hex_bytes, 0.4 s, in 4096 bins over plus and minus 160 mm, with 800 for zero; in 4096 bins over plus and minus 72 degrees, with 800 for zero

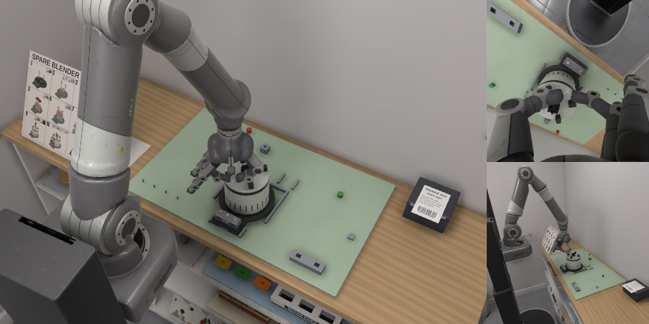R -49 1004 876, 1 100 0, -100 1 1, 12, tips 0 -20 157, 30 108 170, 0 15 159, -30 104 173. Base. Camera 1197, -2 73 68, 100 2 0

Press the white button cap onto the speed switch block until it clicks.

8968DEC6E8007FE785FFF800800800800800800800800800800800800800800800
